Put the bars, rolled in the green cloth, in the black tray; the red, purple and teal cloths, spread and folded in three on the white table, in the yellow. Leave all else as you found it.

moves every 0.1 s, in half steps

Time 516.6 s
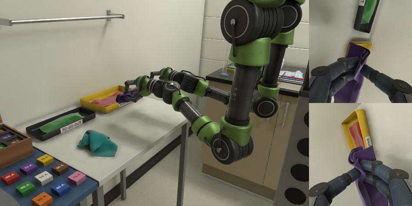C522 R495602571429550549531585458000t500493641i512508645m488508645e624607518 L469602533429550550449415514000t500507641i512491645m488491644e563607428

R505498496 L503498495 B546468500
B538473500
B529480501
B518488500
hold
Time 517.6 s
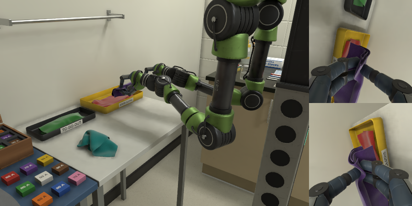C522 R488602588429550550531585458000t500493641i512508645m488508645e617607539 L462602551429550550449415514000t500507641i512491645m488491644e555607449

hold
hold
hold
hold
hold
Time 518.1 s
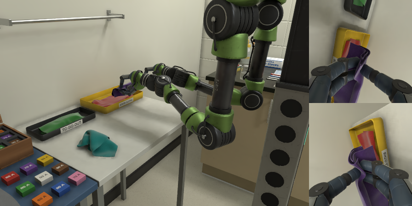C522 R488602588429550550530585458000t500493641i512508645m488508645e617607539 L462602551429550550449415514000t500507641i512491645m488491644e555607449

R497500505 L497500505
R490500513 L490500513
R480500526501500502500 L479500525501500502500
R471502537501500504500 L469500535503500503500
R460502549 L458502547
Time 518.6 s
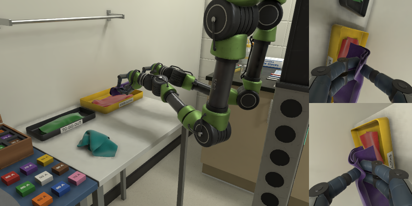C522 R484602593428549550529586458000t500493641i512508645m488508645e613607540 L458602556429549550450414513000t500507641i512491645m488491644e552607453

R453504556501502504500 L450504556503498503500
R445504563501502504500 L444504561505498503500
R442506565502502506500 L441504564505500503500
R441504564 L441504564505500503500
R443504562504500505500 L440506562504500505500
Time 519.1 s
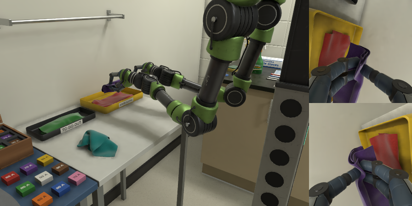C522 R471604607427546551526587459000t500493641i512508645m488508645e600605545 L445604569427546551452413510000t500507641i512491645m488491644e543605466

R445506556 L442506555
R447508549501500504500 L444506548503500503500
R449508542501500504500 L448508540503500503500
R451510538 L449510536
R449512536503500503500 L450514533503500503500
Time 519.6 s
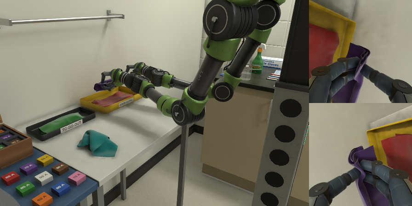C522 R459606617426543551524588460000t500493641i512508645m488508645e587601550 L433606580426543551454411509000t500507641i512491645m488491644e534600478

R449516536503500503500 L450516533
R451520535503500503500 L451520532503500503500
R456522531 L454522532
R463524528 L462524526
R471524521501500502500 L470524520501500502500
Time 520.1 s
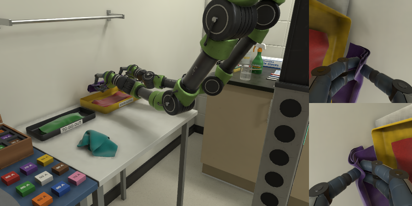C522 R449611625425542552523589461000t500493641i512508645m488508645e576596556 L423611587425542552456411508000t500507641i512491645m488491644e525593488

R482524512 L480526511
R491526505 L490526503
R500528500 L497528500
R503530497499500498500 L502532496500500497500
R507530496497500497500 L505532493499500496500
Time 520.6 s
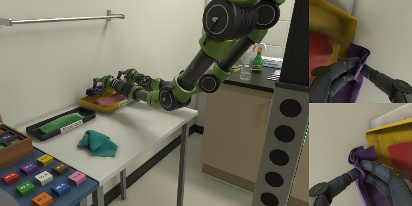C522 R447617626425542552523589461000t500493641i512508645m488508645e572593558 L421617588425542552456411508000t500507641i512491645m488491644e522590491

R507528496496500495500 L506530492498500494500
R511526494495500494500 L508524491495500494500
R514522491495500491500 L512522490494500492500
R517518489495500488500 L515518487490502490500
R520514486494500487500 L519516485488502489500
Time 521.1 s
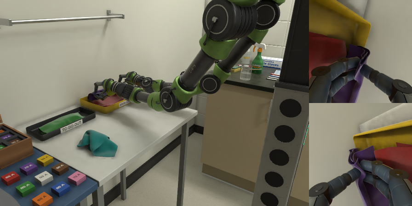C522 R449623625428548550528586458000t500493641i512508645m488508645e573594557 L423623587428548550451414513000t500507641i512491645m488491644e523591490

R521512485493498485500 L519512482487502487500
R523510484492498484500 L522510482487502487500
R523510484492498481500 L522510482486502486500
R523510484491498479500 L522510482485502484500
R521508485488498479500 L520510484485502481500
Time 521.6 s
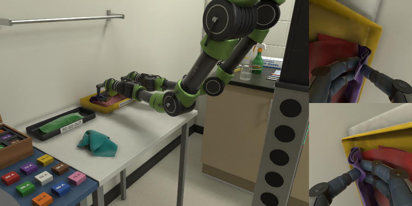C522 R454626621435560546540579453000t500493641i512508645m488508645e577596555 L427626584435561545442421522000t500507641i512491645m488491645e526594487

R521508485487498477500 L520510484485502481500
R520506486488498482500 L517506486486502483500
R515506487490498485500 L514504489489502486500
hold
hold
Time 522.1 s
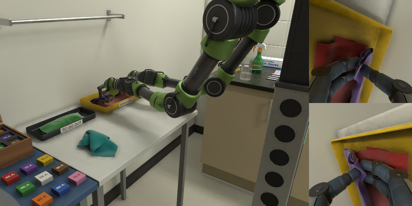C522 R456627619442570541549570448000t500493641i512508645m488508645e578597555 L430627582442570541435430529000t500507641i512491645m488491645e527595485

hold
L502498496
hold
hold
R506498498498500494500 L503500495496500495500
R507500496494500489500 L506500495492500491500
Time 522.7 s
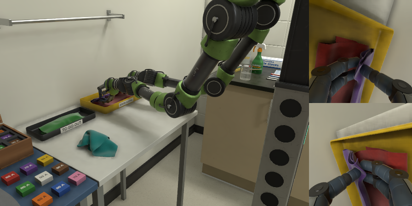C522 R457627619443572540550569448000t500493641i512508645m488508645e578597555 L430628582443572540434431530000t500507641i512491645m488491645e527595485

R509500495490500482500 L508500494487500485500
R512502493485498476500 L511502491482502478500i500520490
R512504493483496470500 L510502490477504472500
R511504491481496467500 L510504490476504471500
R509504492481496467500 L509502492476504471500
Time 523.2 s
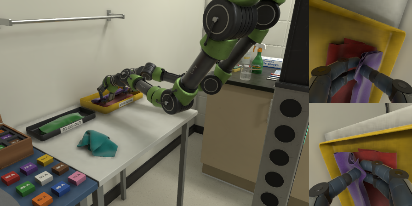C522 R459629618457585530563552442000t500493641i512508645m488509645e574595557 L432629580457585530424448539000t500507641i512491645m488491645e524592488

R508504494479496468500 L506504495479504471500
R506502495480496470500 L505502496479502471500
R503500497479498471500 L505502496479502471500
R503502497479498471500 L503500497479502471500
R503502497480498472500 L503500497480502472500
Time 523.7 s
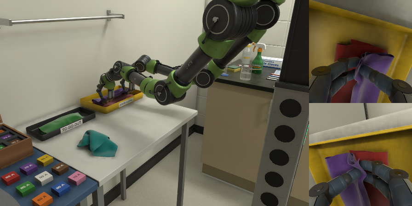C522 R460630617477596516573528437000t500493641i512508645m488508645e566588562 L433630580477596516416472547000t500506641i512491645m488491645e517585495

R503502497485498476500 L502500496483502476500
R505500496486498480500t500518490i500483491m500482491 L502500496486502480500t500483490i500518491m500518491
R505498496489500483500t500514494i500486494m500485494 L505500496490502485500t500486493i500516493m500515493
R505498496491500486500t500512495i500488495m500487495 L506500498493500488500t500487494i500515494m500514494
R505500493494500489500t500507497i500492496m500491496 L506498498492500491500t500492497i500510496m500510496
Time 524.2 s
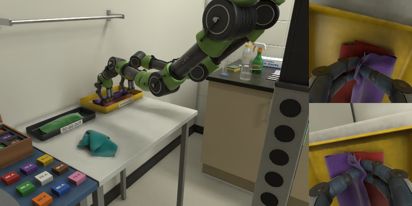C522 R460630617490599507576512436000t500493642i512508645m488509646e559582566 L434630579490599507414487549000t500507641i512491645m488491645e512578500

R503500495494500492500t500497501i500501499m500501499 L506498498494500492500t500503502i500499499m500499500
R503500495495500494500t500490504i500508501m500508501 L506498498494500492500t500511504i500492501m500493501
R505498496495500494500t500489504i500509502m500508501 L507500496496500493500t500512504i500491501m500492501
R505498493495500494500t500486503i500512501m500511501 L507498496496500493500t500514504i500489502m500490502
R506496492495500494500t500493501i500506501m500506501 L508498494496500493500t500507502i500494501m500494501
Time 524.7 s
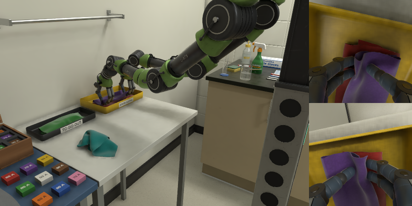C522 R461631616495600503576506436021t500480646i512518646m488518646e556579567 L435631579495600503413494550021t500520646i512482647m488482647e510575502

R506496492495500494500t500494500i500506500m500506500 L508496494495500494500t500505500i500494500m500494500
R508496494496500493500m500504500 L508498494495500494500
R506496495498500494500t500496500i500505500m500505500 L507496496495500494500t500504500i500495500m500495500
R506496495496500495500 L507496496t500504500
R505492496499500498500t500497500i500503500m500503500 L505490496t500504500i500497500m500497500
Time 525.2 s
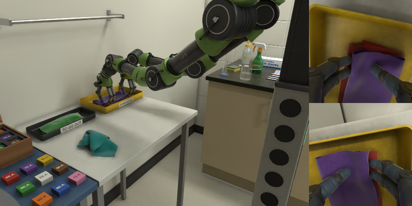C522 R462630615500600500576500435033t500474646i512524647m488524647e555578567 L436630578500600500413500550032t500525646i512476647m488476647e508573503

R505486496501500502500t500497500i500503500m500503500 L505486496501500502500t500503500i500497500m500497500
R505480496504500505500 L505480496504500505500
R505476496504500505500t500498500i500503500m500503500 L505476496505500506500t500502500i500497500m500497500
R503474497504500505500 L505476496
R503480497504500505500m500501500 L503480497504500505500
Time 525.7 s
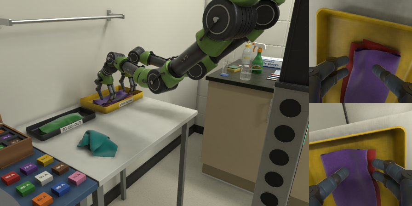C522 R462626614497600502576504435039t500471646i512528647m488528647e556579566 L437626578497600502413496550039t500529646i512472647m488472647e510576501

R503488497 L502486499
hold
hold
hold
R503486497501500502500t500499500i500501500m500501500 L505486496500500503500t500502500i500498500m500498500
R507474496503500503500t500498500m500502500 L506470495501500504500t500504500i500497500m500497500
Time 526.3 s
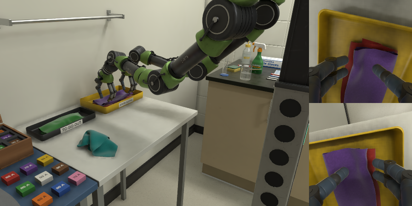C522 R463624614495600504576506436040t500471646i512529647m488528647e557580566 L437624578495600503413494550041t500530646i512471647m488471647e511577501

R511456494502500506500 L509450492504500507500m500497500
R515444493504500507500t500498500i500502500m500502500 L511438488508500509500t500504500i500497500m500497500
R516440492505500509500 L514440486508500509500i500497500m500497500
R518444490508500509500t500498500i500502500 L514452483506500508500t500503500i500496500m500496500
R520456489509500511500m500501500 L516470482t500504500i500495500m500496500
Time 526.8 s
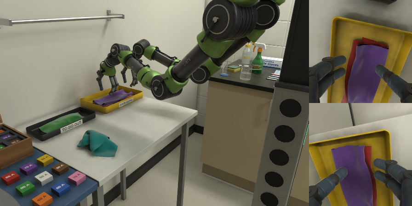C522 R465613613489599507576513436045t500468646i512531647m488530647e561584564 L439613575489599508414486549050t500535646i512467647m488467647e514581498

R522466489510500512500i500501500m500501500 L518486478m500496500
R528472487510500515500t500499500i500501500 L523496474501500502500t500505500i500495500m500495500
R533474486511500517500t500499500i500502500m500502500 L527500470
R539476484512502518500i500501500 L533502465t500506500i500494500m500494500
R541476484514502520500t500498500i500502500 L538502461501500502500t500504500i500496500m500496500
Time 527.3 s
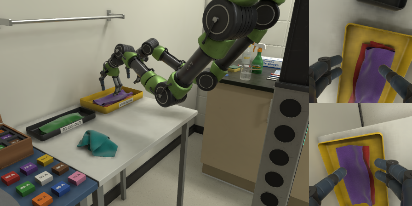C522 R471607611477596516573528437048t500467646i512532647m488532647e569591560 L444612569488599509414485549063t500541646i512460647m488460647e518587493

R546478483512502521500i500501500m500501500 L540504457t500507500i500493500m500493500
R547478482513502523500i500502500m500501500 L542504453t500504500i500496500m500496500
R552480481515504524500i500501500 L545504450t500507500i500493500m500493500
R552480481516504526500t500499500i500501500m500502500 L546506449498500501500t500504500i500496500m500496500
R553482480516504526500i500501500 L548506448t500507500i500493500m500493500
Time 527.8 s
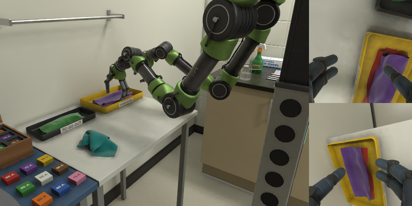C522 R482602607461588527565547440051t500466646i512533647m488533647e584600553 L454613559487599509414484549079t500549646i512453647m488453647e526595485

R553482480516502526500t500498500i500502500m500502500 L549506447t500504500i500496500m500496500
R553484480516502526500 L549506447500500500500t500507500i500493500m500493500
R552484481516502526500 L548506448t500504500i500496500
R550486479516502526500t500499500m500501500 L548506451t500507500i500493500m500493500
R549488481515504524500t500499500i500501500m500502500 L546504452500500500500t500504500
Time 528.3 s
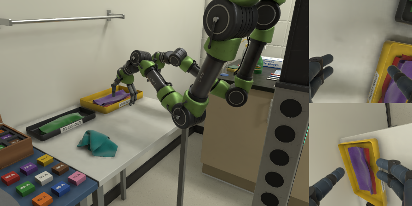C522 R492599603445575537553565445054t500464646i512535647m488535647e603606545 L464615548486599509414483549095t500557646i512445647m488444647e534601475

R546490480513504523500t500499500 L544504453t500507500i500493500m500493500
R543490483514502520500t500498500i500502500 L541506456t500504500
R538492487512502518500 L537506460500500500500t500507500i500493500m500493500
R534492488511502517500i500502500m500501500 L533504465
R530494489510502515500 L529502469t500507500i500493500m500494500
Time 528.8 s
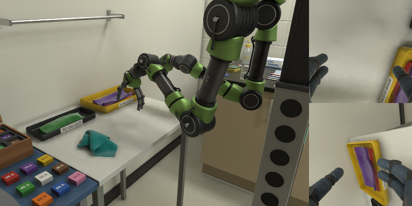C522 R501597600436563545541577451057t500462646i512537647m488536647e618607539 L472616539486598510415483549112t500566646i512436647m488436647e541605466

R525494490507502512500t500499500m500502500 L524502475m500495500
R519496492505500509500i500501500 L518502480t500506500i500494500m500494500
R512498495502500506500 L511500488
R507498496503500503500 L506500492
R503498497
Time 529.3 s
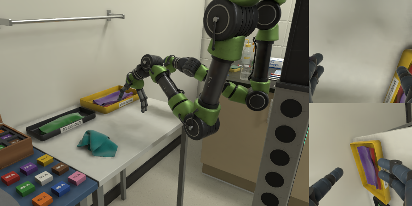C522 R504596599433558547537581453059t500461646i512538647m488538647e624607537 L475616536486599510415483549126t500573646i512429647m488429647e544606462

hold
hold
hold
B499502500
B495509500
B488519500
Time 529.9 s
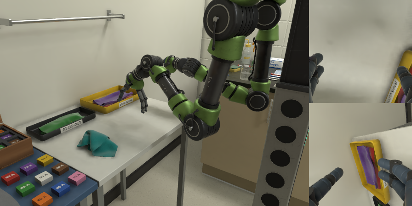C522 R504596598433558547537580453059t500461646i512538647m488538647e624607535 L475617534486599509414483549126t500573646i512429647m488429647e544606460

B482528499
B477537499
B473545499
B469551499
B466554499
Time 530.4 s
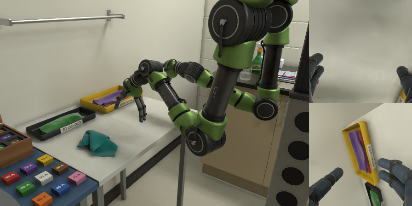C522 R503596570433557547536581453059t500461646i512538647m488538647e623607511 L474616507486599510415483549126t500573646i512429647m488429647e543606436

B465556499
B465557499
B465556499
B467553500
B470548500
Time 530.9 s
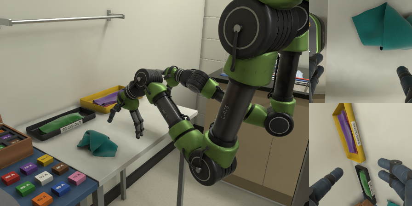C522 R501596535433557548536581454059t500461646i512538647m488538647e621607476 L472616472486599510415483549126t500573646i512429647m488429647e541606402

B474541499
B479534499
B485525500
B491515500
B496506500
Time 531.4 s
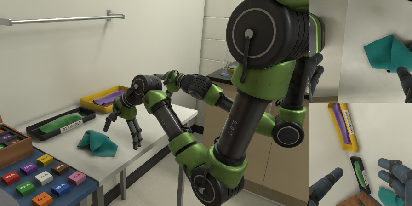C522 R501596519433557548536581454059t500461646i512538647m488538647e620607457 L471616456486599510415483550126t500573646i512429647m488429647e540606383

hold
hold
hold
hold
hold
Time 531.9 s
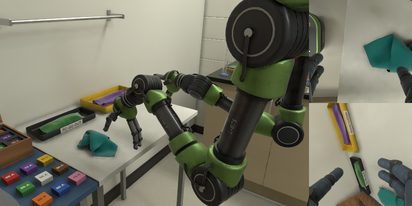C522 R501596520433557548536581453059t500461646i512538647m488538647e621607457 L472616457486599510415483550126t500573646i512429647m488429647e540606382

hold
hold
hold
L502504499501500502500
L503510497503500503500
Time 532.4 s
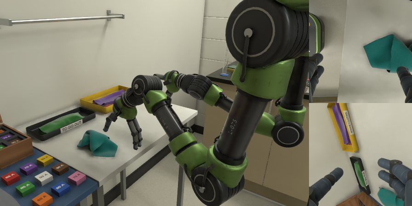C522 R501596520433557548536581453059t500461646i512538647m488538647e620607456 L472617457486598510415483550126t500573646i512429647m488429647e541606382

L503520495505500506500
L503530495508500509500
L503540495509500514500t500496501i500503501m500503501
L505546496510500515500t500500499i500499500m500499500
L505550496510500515500t500497501i500502501m500503501
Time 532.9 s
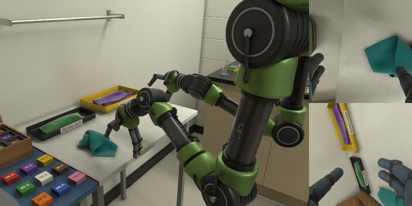C522 R501596520433557548536581453059t500461646i512538647m488538647e621607456 L472625456478596515417473548124t500571646i512429647m488429647e546607375

L505550493511500514500t500501499i500499499m500499499
L503548495510500512500
L505544496510500512500i500498499
L503540497509500511500i500500499m500499500
L503538497506500511500i500501500
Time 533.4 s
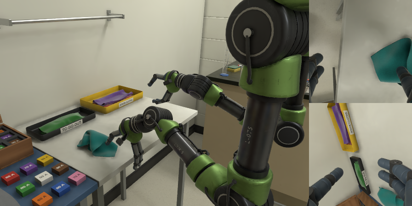C522 R501596520433557548536581453059t500461646i512538647m488538647e620607456 L472635456469593522420462546125t500571645i512429646m488429646e552607367

L502536499506500511500i500501500m500501500
L500534500506500508500t500499500
L500532500506500508500
L499528498505500506500i500501500
L502522499505500506500
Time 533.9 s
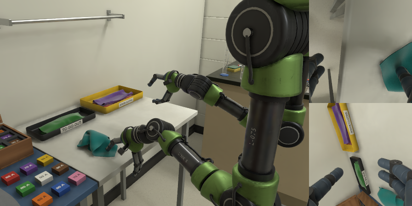C522 R501596520433557548536581453059t500461646i512538647m488538647e620607456 L472642456464590526422456544123t500570645i512430647m488430647e555607363

L502516499505500506500t500498500i500503500m500503500
L502508499505500506500t500495501i500503501m500504501
L503504497502500506500t500496500i500503500m500503500
L503502497502500506500t500493502i500505501m500504501
L505500496504500505500t500484503i500511502m500511502
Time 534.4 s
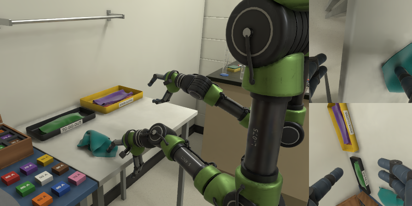C522 R501596520433557548536581453059t500461646i512538647m488538647e620607456 L472643456459587528424451543115t500568645i512435647m488435647e556607361

L505500496504500505500t500496501i500501500m500502500
L505500496504500505500t500489502i500506501m500506501
L505502496504500505500t500502499i500499498m500498498
L505500496504500505500i500501499m500501499
L506500495503500503500i500501499m500501499
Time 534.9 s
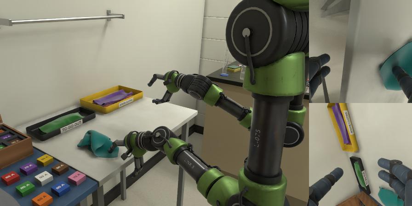C522 R501596520433557548536581453059t500461646i512538647m488538647e620607456 L473643455456584531426447541107t500565646i512440647m488440647e557607359

L508496494504500505500i500504500m500504500
L508494494504500505500t500501500m500504500
L508494494504500505500i500504500m500504500
L508494494504500505500i500504500m500504500
L508496494502500506500i500504500m500504500
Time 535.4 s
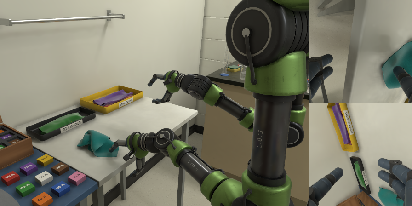C522 R501596520433557548536581453059t500461646i512538647m488538647e620607456 L474642454454582533428443540103t500566645i512446647m488445647e559606356

L508496494502500506500i500504500m500504500
L508496494504500505500i500504500m500504500
L508496494504500505500i500504500m500504500
L509496492504500505500i500504500m500504500
L509496492504500505500i500504500m500504500
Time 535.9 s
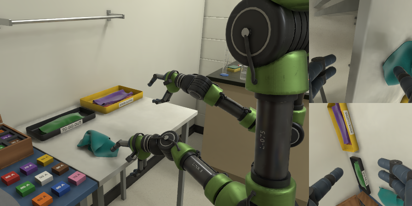C522 R501596520433557548536581453059t500461646i512538647m488538647e620607456 L475642453450580535430440539098t500566645i512451647m488451647e560606353

L509496492504500505500i500504500m500504500
L509494492504500505500i500504500m500505500
L509494492504500505500i500505500m500505500
L509496492504500505500i500505500m500505500
L508496494502500506500i500505500m500505500
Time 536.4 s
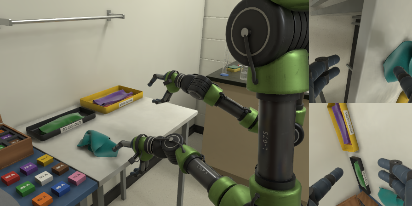C522 R501596520433557548536581453059t500461646i512538647m488538647e620607457 L477641451448577537432436537091t500566645i512457647m488457647e562605350

L508496494i500505500m500505500
L508494494503500503500i500505500m500505500
L509494492503500503500i500505500m500505500
L509496492504500505500i500505500m500505500
L509496492i500505500m500505500
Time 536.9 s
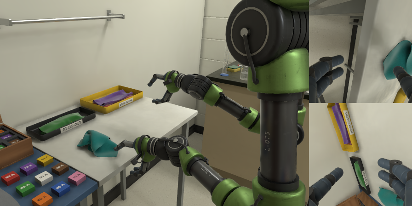C522 R501596520433557548536581453059t500461646i512538647m488538647e620607457 L478640450446575538434434536085t500566645i512464647m488464647e563604348

L508496494503500503500i500505500m500505500
L506496495i500505500m500505500
L506496495503500503500i500505500m500505500
L506496495i500505500m500506500
L506496495t500492502i500505499m500505499
